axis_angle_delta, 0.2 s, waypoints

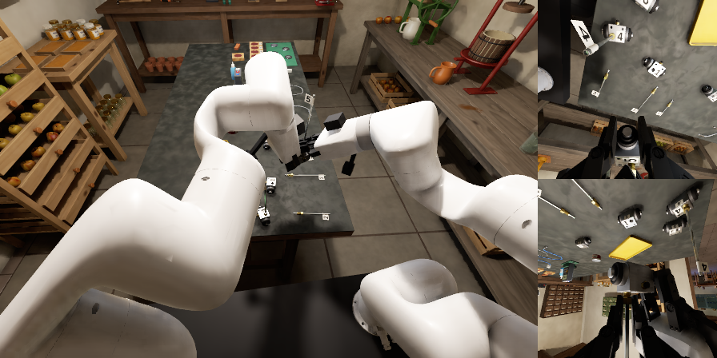R 414 -170 247, 49 65 -58, -79 61 1, 10. L 399 -117 213, 9 -23 -97, 94 34 0, 26. Camera -26 -10 661, 63 -8 -77, -13 -99 0

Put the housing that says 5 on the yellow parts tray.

right position: 0.2 0.1 0.2; rotation: -0.11 0.04 0.99 9.1; gripper: 2.0
left position: 0.0 0.0 0.0; rotation: -0.48 0.08 -0.88 0.3; gripper: 0.0
